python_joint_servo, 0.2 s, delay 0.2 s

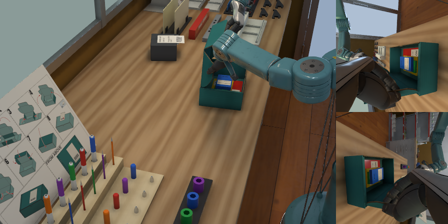R joints 83 46 -86 86 120 -46 -106, 570 -143 161, 58 26 -77, -42 91 -1, 0, tips 16 36 123, 22 48 124, 5 54 125. L joints 76 45 -74 87 111 -50 -101, 568 138 159, 58 -25 -78, 41 91 1, 0, tips 14 -37 123, 19 -50 124, 4 -56 123. Torso joints 348. Base. Camera 386 1484 879, 20 -81 -55, -97 -24 1
right.servo_j([1.457, 0.802, -1.500, 1.492, 2.099, -0.800, -1.858])
right.gripper.move(0.000)
right.move_thumb(0.016, 0.036, 0.123)
right.move_index(0.022, 0.048, 0.124)
right.move_middle(0.005, 0.054, 0.125)
left.servo_j([1.320, 0.784, -1.297, 1.514, 1.929, -0.875, -1.755])
left.gripper.move(0.000)
left.move_thumb(0.014, -0.037, 0.123)
left.move_index(0.019, -0.050, 0.124)
left.move_middle(0.004, -0.056, 0.123)
torso.move(0.348)
base.move(0.000, 0.000, 0.000)

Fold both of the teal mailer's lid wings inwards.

right.servo_j([1.611, 0.820, -1.748, 1.772, 1.536, -0.463, -1.011])
right.move_thumb(0.018, 0.053, 0.117)
right.move_index(0.020, 0.038, 0.119)
right.move_middle(0.004, 0.051, 0.124)
left.servo_j([1.387, 0.816, -1.454, 1.780, 1.406, -0.617, -0.998])
left.move_thumb(0.017, -0.054, 0.117)
left.move_index(0.020, -0.039, 0.119)
left.move_middle(0.004, -0.053, 0.123)
